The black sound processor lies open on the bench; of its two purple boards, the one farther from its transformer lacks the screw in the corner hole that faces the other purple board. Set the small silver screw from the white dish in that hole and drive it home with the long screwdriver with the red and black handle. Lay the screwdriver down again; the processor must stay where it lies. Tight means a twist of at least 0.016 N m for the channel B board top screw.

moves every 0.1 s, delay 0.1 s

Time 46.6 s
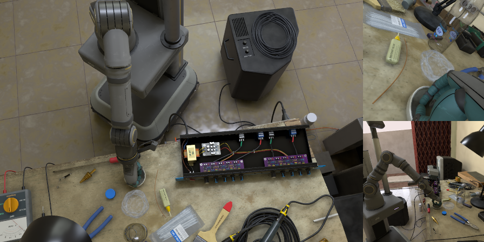C572 R466780297519598510480514403000t514533591i515546593m506536562e458680378

Rm500500498
Rm500500498
hold
R499499500
R499498500
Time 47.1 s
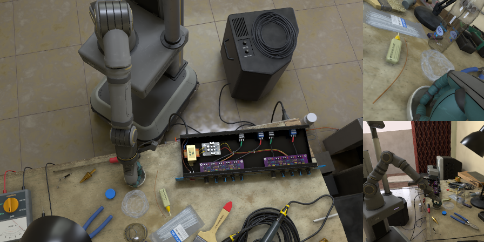C572 R466780297519598510480514403000t514532590i516546592m506537560e458680378

R499496500
R499493500
R499491500
R499489500
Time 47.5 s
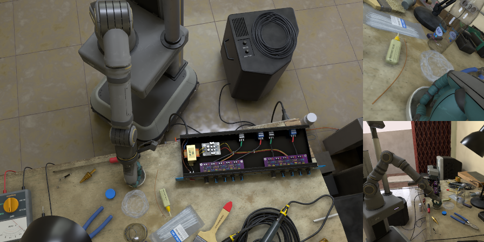C572 R466779297519598510480514403000t514533590i516546591m506537559e458679379

R499490500
hold
hold
hold
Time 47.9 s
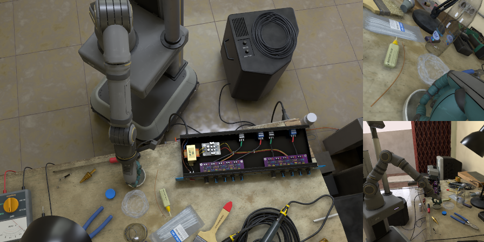C572 R466776297519598510480514403000t514533590i516546591m506537559e458678380

hold
R498499501500504500500
R496499501500509501500
R493498501499515501500
R490498501499519501500
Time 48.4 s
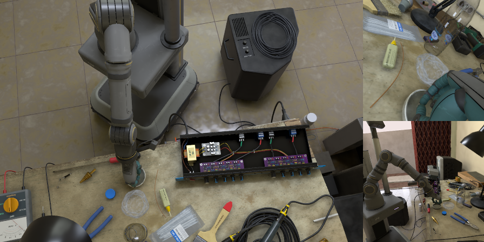C572 R465776297519598509476514404000t514533590i516546591m506537559e459678381

R488498501498522501500
R488497500498524501500t501501500
R488497500498524501500
R489496500498524501500
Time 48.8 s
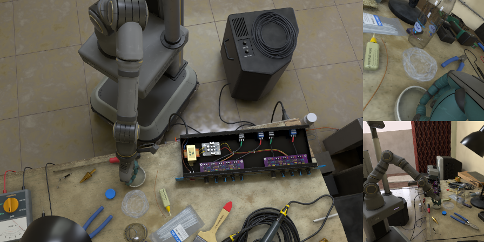C572 R462776297519598504455512412000t514533590i516546591m506537559e468680383

R489497500498524501500i500499500
R489497500498525501500i500499500
R489497500498524501500
R491498500498517501500
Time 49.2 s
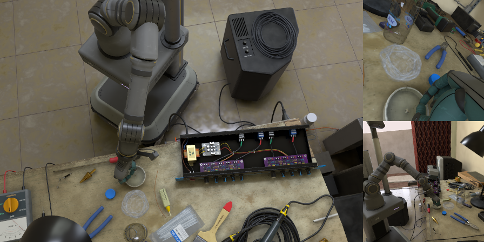C572 R459775297519598496432510427000t515533590i516545591m506537559e478685385

Ri500499500
hold
R499500500500501500500
Rt500501499
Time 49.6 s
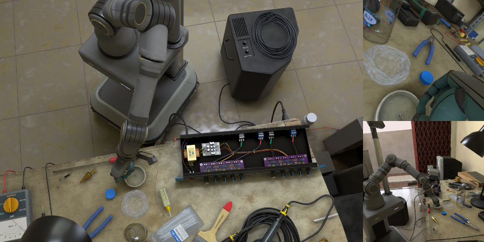C572 R457774297517598492422508438000t515533590i516545591m506536559e482688386

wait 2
R500500500501498502500
R501500500503496504500t500499501i500501500m500500502
R503499499506492507500t500497501i500503500
R504499499508489510500
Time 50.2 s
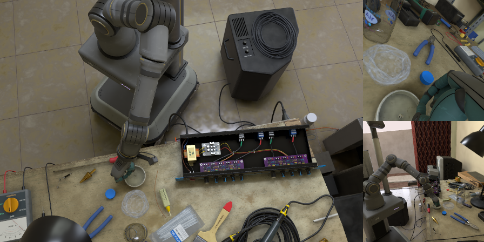C572 R457774297516598493422508437000t515534590i516545592m506536559e483689386

R505500499510487512500m500500502
R505500499511486514500
R506500499511485514500
R506500499511485514500
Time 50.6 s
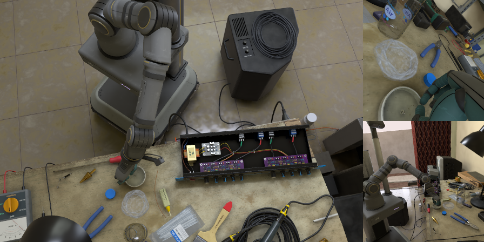C572 R458774297503600505431505428000t515531591i516548592m506536562e484691385

R506500499511485514500
R506501500511485514500
R506501500511485514500
R506501500511485514500
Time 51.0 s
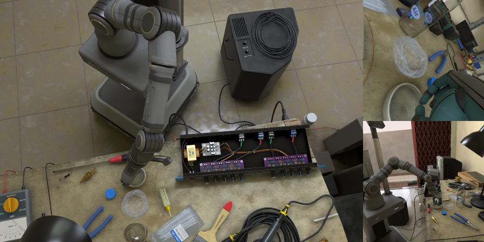C572 R459774297487598515442505419000t515531591i516548592m506536562e486694384

R506501500511485514500
R506501500511486513500
R505503500509488511500
R504505500507490509500
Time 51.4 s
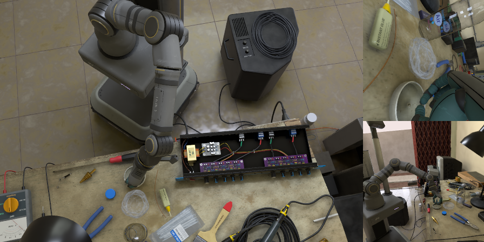C572 R461775297466591524457508410000t515531591i516548592m506536562e488698383

R502507500
R501509500502497503500
R500507500501499501500
hold
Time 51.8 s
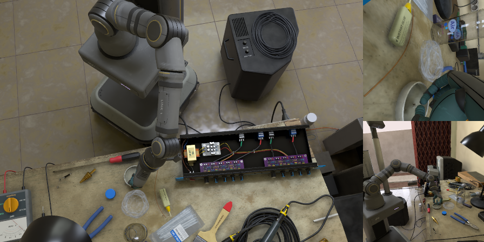C572 R462776297457587526464510407000t515531591i516548592m506536562e489700382

hold
hold
R499501500
R499502500
R499503500
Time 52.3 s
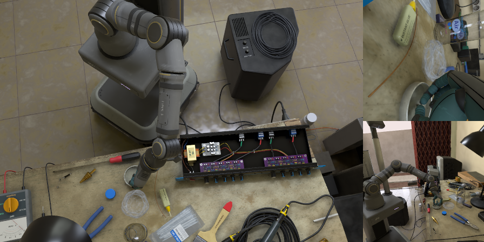C572 R462778297456586526465511407000t515531591i516548592m506536562e489701382

R499503500
hold
R499502500
hold
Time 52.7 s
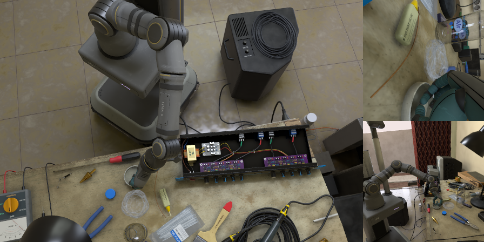C572 R462779297456586526465511407000t515531591i516548592m506536562e489701382

hold
hold
hold
Ri499500500
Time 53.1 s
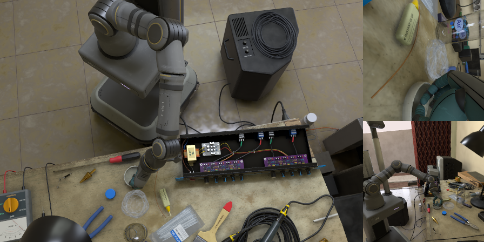C572 R462779297457586526465510407000t515531591i516548591m506536562e489702381

hold
hold
hold
hold
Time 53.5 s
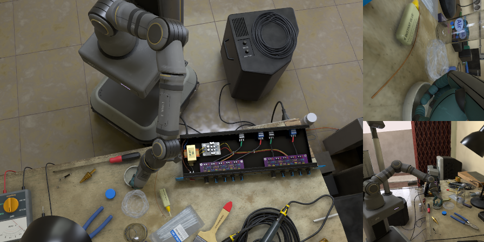C572 R462779297457586526465510407000t515531591i515548591m506536562e489702381

Ri500501501
hold
hold
hold
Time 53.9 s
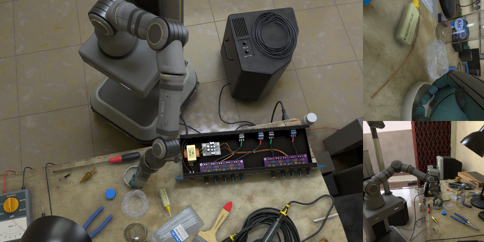C572 R462779297457586526465511407000t515531591i515548592m506536562e489702381

hold
hold
Ri499500500
hold
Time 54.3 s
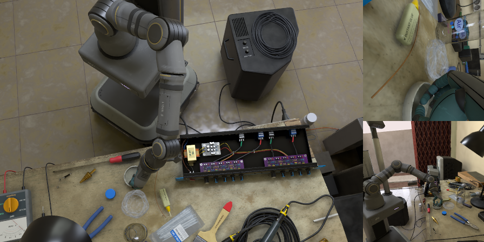C572 R462779297457586526465510407000t515531591i516548592m506536562e489702381

hold
hold
hold
hold
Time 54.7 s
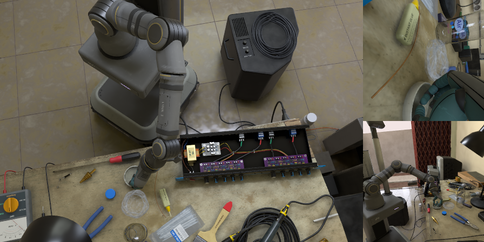C572 R462779297457586526465510407000t515531591i515548592m506536562e489702381

hold
hold
hold
hold
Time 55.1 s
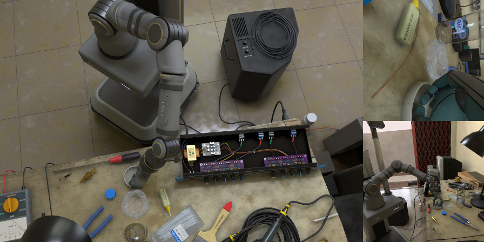C572 R462779297457586526465510407000t515531591i515548592m506536562e489702381

hold
hold
hold
hold
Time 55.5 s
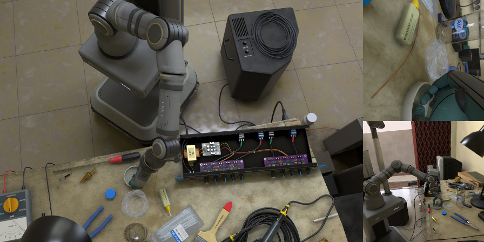C572 R462779297457586526465510407000t515531591i515548592m506536562e489702381

hold
hold
hold
hold
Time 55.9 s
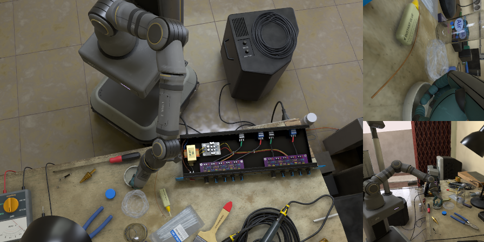C572 R462779297457586526465510407000t515531591i515548592m506536562e489702381

hold
hold
hold
hold
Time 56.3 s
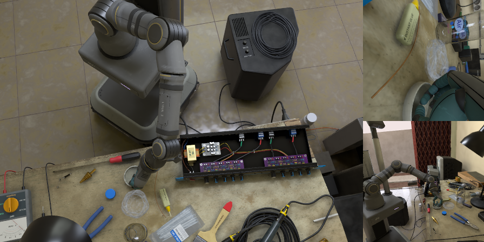C572 R462779297457586526465510407000t515531591i515548592m506536562e489702381

hold
hold
hold
hold
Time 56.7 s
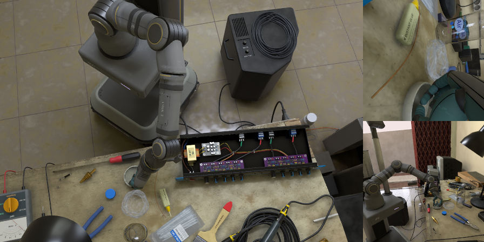C572 R462779297457586526465510407000t515531591i515548592m506536562e489702381

hold
Rt500505500i501495500
hold
Ri501495500
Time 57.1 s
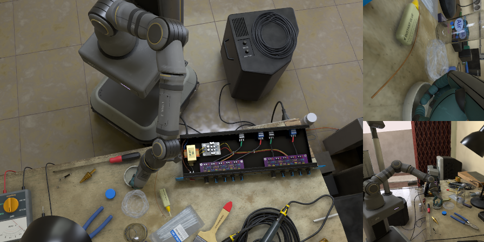C572 R462779297457586526465510407000t515532591i515547592m506536562e489702381

Rt500501498i500499498
Ri500499498m500500499
Rm500500498
hold
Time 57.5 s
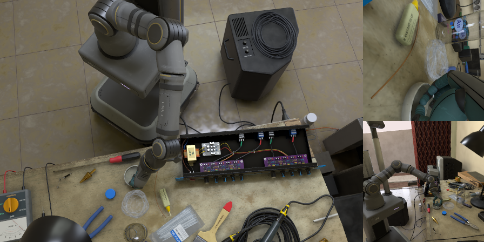C572 R462779297457586526465510407000t515532591i516546592m506536562e489702381

hold
R499499500
R499498500
R499497500
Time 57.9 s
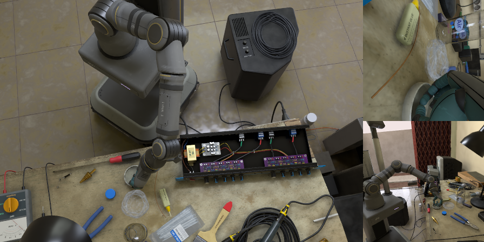C572 R462779297457586526465511407000t515532590i516546591m506536560e489702381

R499496500
hold
hold
hold
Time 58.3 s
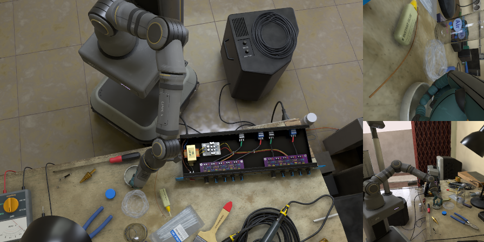C572 R462778297457586526465511407000t515532590i516546591m506536560e489701382

hold
R499498500498500497500
R499496501496501493500
R498493501494502488500
R498492501492503484500
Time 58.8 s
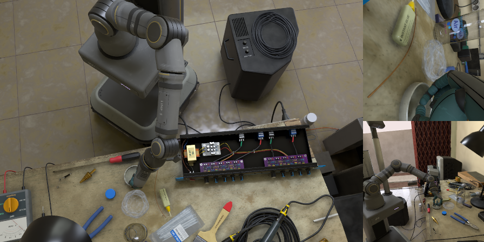C572 R462778297459588525465510407000t515532590i516546591m506536560e489700382

R497492501491504482500
R497494501490504481500
R497495501490504480500
R497497501491503480500
